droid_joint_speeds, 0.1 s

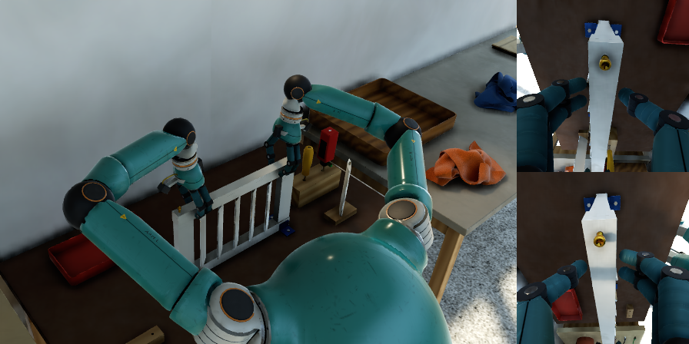R joints 99 73 -52 96 -76 99 44, 520 -234 1000, -1 18 -98, -100 -8 -1, 37, tips 0 -27 146, 12 27 146, -12 26 147. L joints 130 57 -88 98 -66 77 73, 496 49 1001, 3 -17 -98, 100 9 1, 37, tips 0 27 146, 12 -27 146, -12 -27 146. Torso joints 408. Base. Camera -460 610 1935, 63 -50 -60, -59 -81 6

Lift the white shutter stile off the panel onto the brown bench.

[-0.03, -0.01, -0.01, 0.00, -0.02, -0.03, -0.01, 0.78, 0.000, 0.014, 0.000, 0.000, -0.013, 0.000, 0.000, -0.014, 0.000, -0.02, -0.01, -0.01, 0.00, -0.02, -0.02, 0.00, 0.77, 0.000, -0.014, 0.000, 0.000, 0.011, 0.005, 0.000, 0.011, 0.005, 0.000, 0.000, 0.000, 0.00]
